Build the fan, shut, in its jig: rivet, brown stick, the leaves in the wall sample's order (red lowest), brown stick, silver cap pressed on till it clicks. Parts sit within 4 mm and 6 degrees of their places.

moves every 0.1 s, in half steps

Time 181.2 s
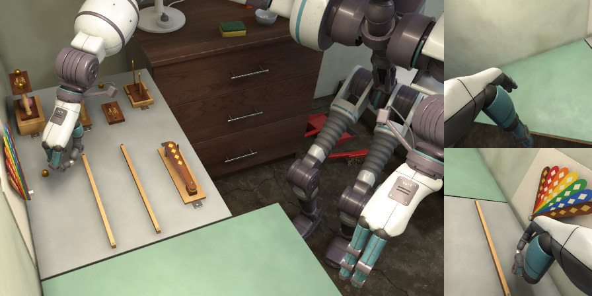C543 R415714458499600499456499410002t524541633i527572635m509555583e463633586 L575667368500600500560500580119t522514652i530370654m506370654e690671395

R596492492500526500500m500500502
R608498489500528500500
R612500491502528498500t501503499i501497499e506476498
R610498491502528498500m500500499
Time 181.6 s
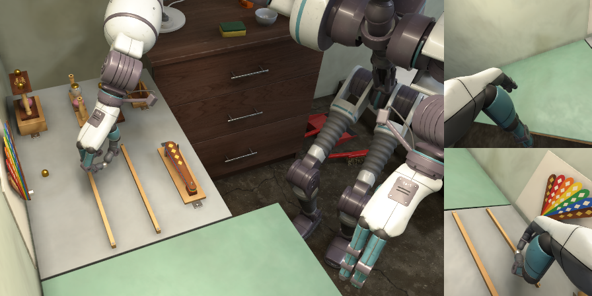C543 R438713456499600500439499421002t524541633i527572635m509555584e465626588 L575667368500600500560500580119t522514652i530370654m506370654e690671395

R608500491500530498500m500500498
R610500491500530498500t500504499
R610500491500528498500m500501498
R610498489502528500500i500496499e504478448
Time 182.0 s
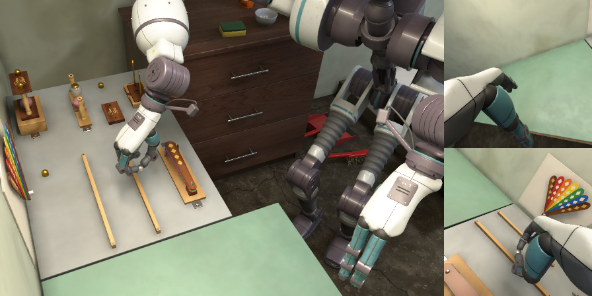C543 R462713455500600499424499436002t524542633i527572635m509555582e466621582 L575667368500600500560500580119t522514652i530370654m506370654e690671395

R610500489502528500500
R606502491502528498500
R598504491502526498500
R584508492500522498500
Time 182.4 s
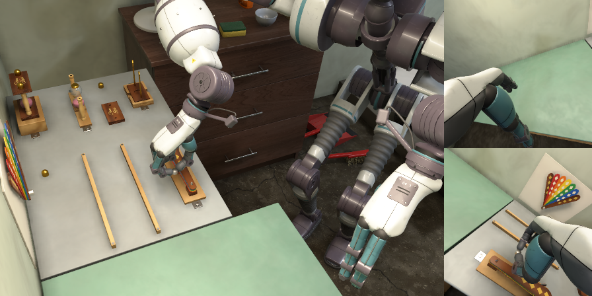C543 R484714453500600499412499452002t524542633i527572636m509556581e467616568 L575667368500600500560500580119t522514652i530370654m506370654e690671395

R562514493500516498500
R538514496502510498500
R518508497
R506504500t501502499i501498498
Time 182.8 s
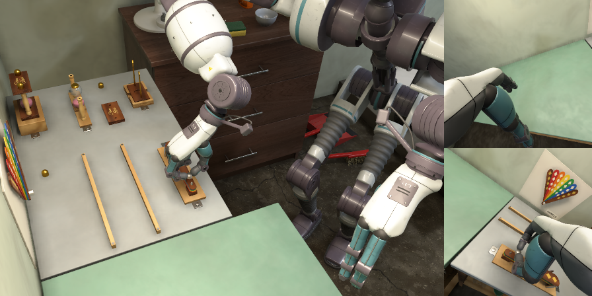C543 R491716452501600500409500458002t524542633i527572636m509556581e469614559 L575667368500600500560500580119t522514652i530370654m506370654e690671395

R502502500m500499502
Ri500498499m500499503
R500500500
Rm500500502
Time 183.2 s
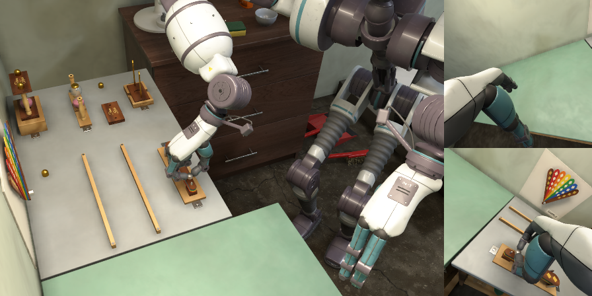C543 R491716452501600500409501458002t524541633i527572636m509555584e469614559 L575667368500600500560500580119t522514652i530370654m506370654e690671395

hold
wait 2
R500500498
R502502496
R504504494
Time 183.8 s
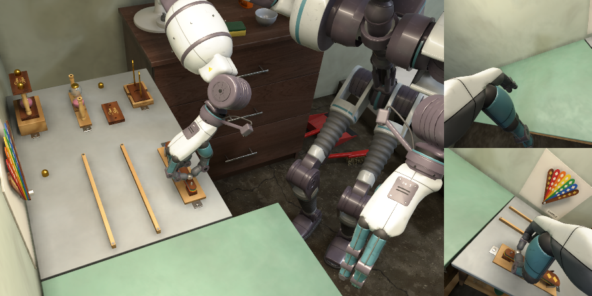C543 R491716452501600500409501458002t524541633i527572636m509555585e469614558 L575667368500600500560500580119t522514652i530370654m506370654e690671395

R506504492
R506504490
R504502490
R502502494
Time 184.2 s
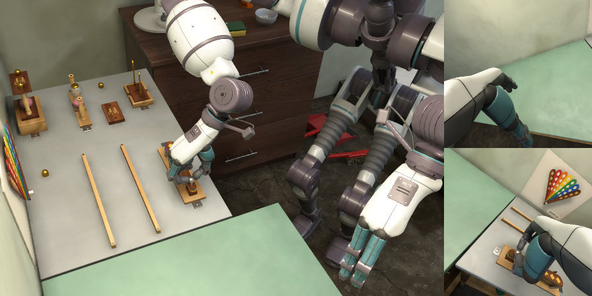C543 R492717450501600500409501458002t524541633i527572636m509555585e469614556 L575667368500600500560500580119t522514652i530370654m506370654e690671395

R502502498
R502504500
R500506500
R500508500
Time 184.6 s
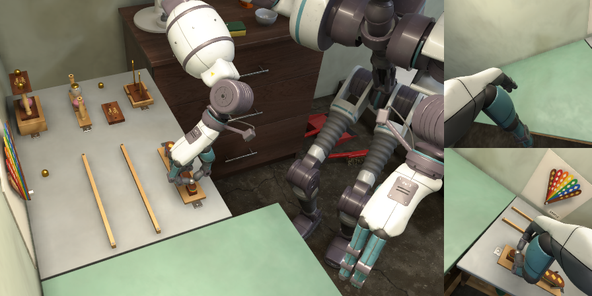C543 R493718450501600500409501458002t524541633i527572636m509555585e469615555 L575667368500600500560500580119t522514652i530370654m506370654e690671395

R500508500
R500508500
R500506500
hold
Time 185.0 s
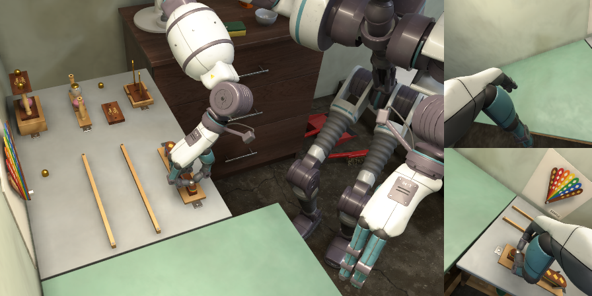C543 R492719450501600500409501458002t524541633i527572636m509555585e469615554 L575667368500600500560500580119t522514652i530370654m506370654e690671395

R500502500
hold
hold
Rt500501500i500499499
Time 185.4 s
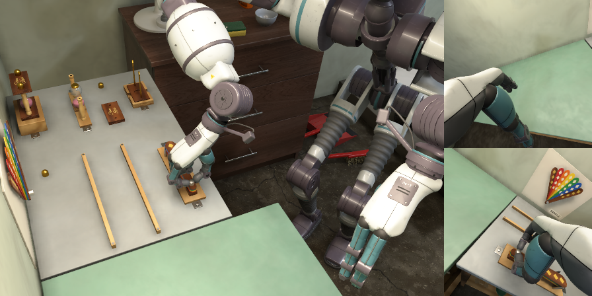C543 R492719450501600500409501458002t524541633i527572635m509555585e469616554 L575667368500600500560500580119t522514652i530370654m506370654e690671395

Rt500500501i500500501
Rt500499500i500501500
hold
Rt500499499i500501499
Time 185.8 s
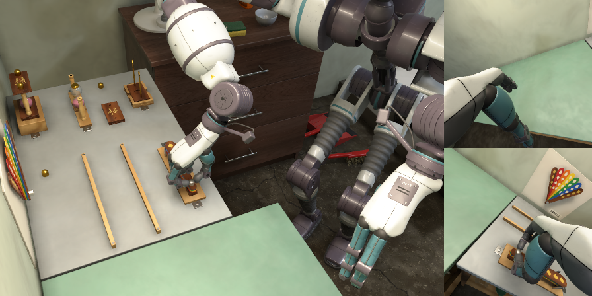C543 R493720450501600500409501458004t524540633i527573635m509555585e469616554 L575667368500600500560500580119t522514652i530370654m506370654e690671395

Rt500498500i500502500
Rt500495500i499505500
Ri499504500
Rt500499500i499503500m500500504
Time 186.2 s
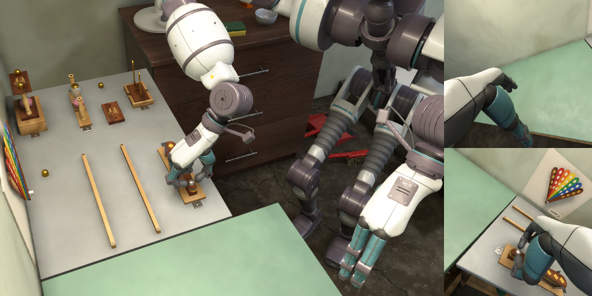C543 R492720450501600500409501458010t524536633i526578635m509555585e469616554 L575667368500600500560500580119t522514652i530370654m506370654e690671395

Rm500500506
Rt500502500i500501500m500500506
hold
Rm500500502
hold
Rm500500501
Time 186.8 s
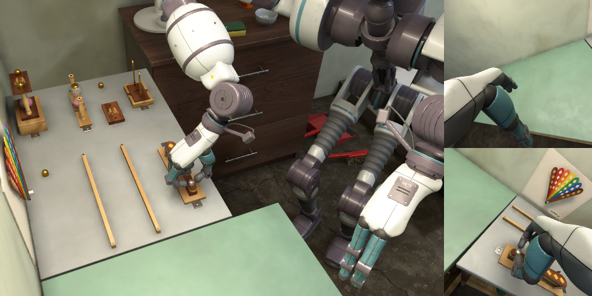C543 R492720450501600500409501458009t524538633i526579635m509554592e469616554 L575667368500600500560500580119t522514652i530370654m506370654e690671395

R500496500
R500490500
R500486500
R500486500500500502500
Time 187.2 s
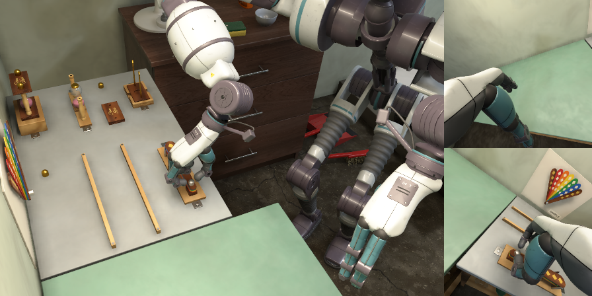C543 R492718450501600500409501458009t524538633i526579635m509554593e469615555 L575667368500600500560500580119t522514652i530370654m506370654e690671395

R500490500
R500494498
hold
R500500500
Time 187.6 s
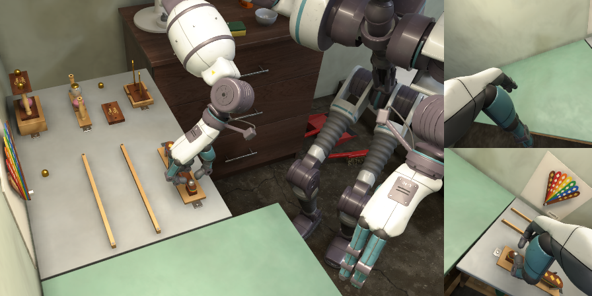C543 R492716449500600500409500458009t524538633i526579635m509554593e470614555 L575667368500600500560500580119t522514652i530370654m506370654e690671395

Rt500503500i500496500
Rt500504500i501495500
Rt500504500i501495500
Rt500503500i501495500
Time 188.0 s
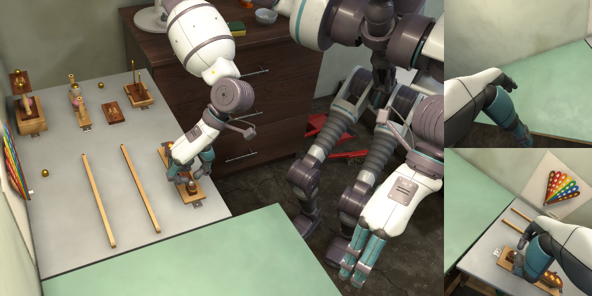C543 R492716449500600500409500458002t524542633i527574635m509554593e470614555 L575667368500600500560500580119t522514652i530370654m506370654e690671395

Rt500503500i500495500
Rt500503500i500495500
Rt500503500i501495500
Rt500504500i501495500
